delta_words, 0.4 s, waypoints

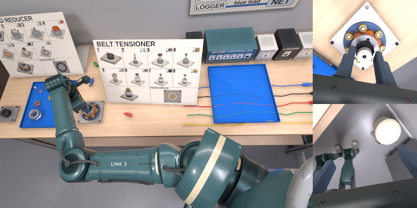R 729 534 21, 0 100 0, 85 0 -53, 110. L -390 720 302, 0 100 0, 55 0 -83, 32. Base. Camera 790, -9 92 39, 100 10 0

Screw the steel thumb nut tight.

R right 0 L right 0 tipaway 0 close 32 B500500500
